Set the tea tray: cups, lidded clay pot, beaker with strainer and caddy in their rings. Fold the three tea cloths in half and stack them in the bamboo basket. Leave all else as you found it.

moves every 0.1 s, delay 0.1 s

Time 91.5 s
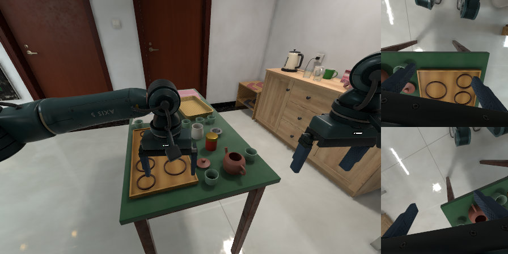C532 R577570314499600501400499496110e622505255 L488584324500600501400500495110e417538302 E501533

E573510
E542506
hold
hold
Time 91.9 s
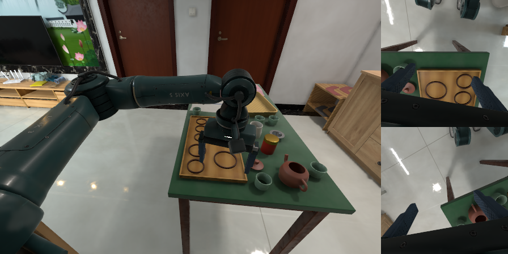C535 R602568280500600501406499533110e622503208 L524582322500600501406500533110e449536329 E519535

hold
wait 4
B500499500
B500497500
B501496501
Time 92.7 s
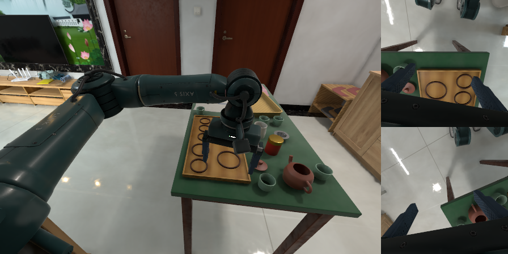C535 R603568280500600501406499535110e621503208 L525583324500600501406500535110e451536332 E520535

B501494501
B501492501
B501490501
B502489501
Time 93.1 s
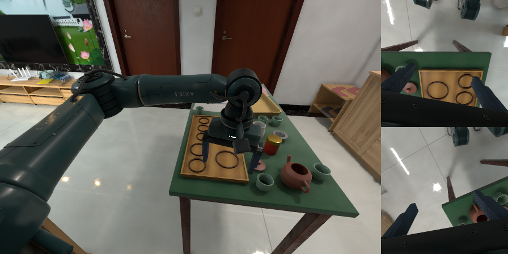C535 R604566280500600501406499533110e624501208 L526581322500600501406500533110e452534329 E520535

B502487501
B502486502
B502484502
B503483502
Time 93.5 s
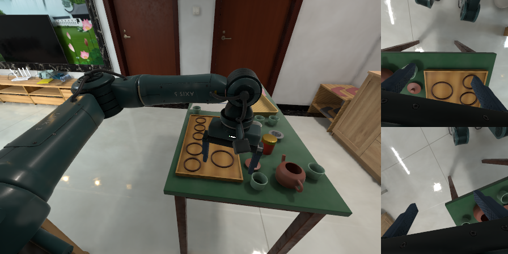C535 R602568278500600501406499535110e621503206 L525583322500600501406500535110e450536330 E520535

B503481502
B503480503
B503478503
B504476503
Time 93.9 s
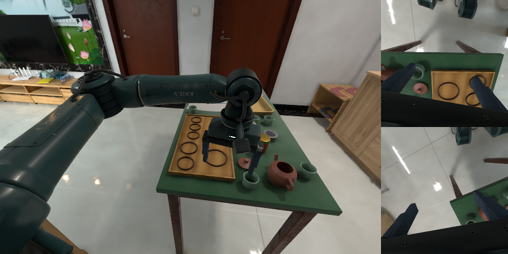C535 R605567281500600501405499532110e627502209 L526582323500600501405500532110e453535328 E520535

B504475503
B504474503
B504473503
B504471503
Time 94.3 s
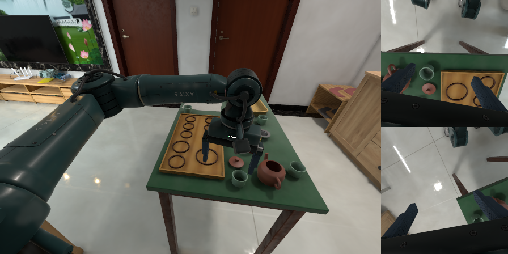C536 R601572281500600501406499535110e620507208 L523586324500600501406500534110e449539332 E520535

B504470504
B504469504
B505468504
B505466504
